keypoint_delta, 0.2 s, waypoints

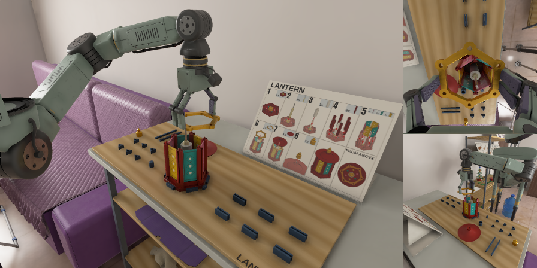R -14 258 635, 1 100 1, -74 1 -67, 112. Base. Camera 480, 0 43 90, 100 0 0

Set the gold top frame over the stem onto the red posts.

R473533509488502492507499507 B499500500
